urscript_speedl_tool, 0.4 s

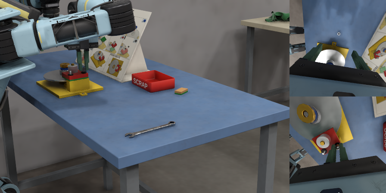R -236 440 1719, 0 100 1, 94 0 33, 12. L -378 399 1913, 0 100 1, 84 -1 54, 95. Base. Camera 533, -1 31 95, 100 2 0

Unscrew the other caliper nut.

speedl(in_tool([0.000, -0.001, 0.000, -0.01, 0.00, 0.87]), a=5) # right
rq_move(196) # right
speedl(in_tool([0.000, 0.000, 0.000, 0.00, 0.00, 0.00]), a=5) # left
rq_move(35) # left
set_base([0.000, 0.000, 0.000])
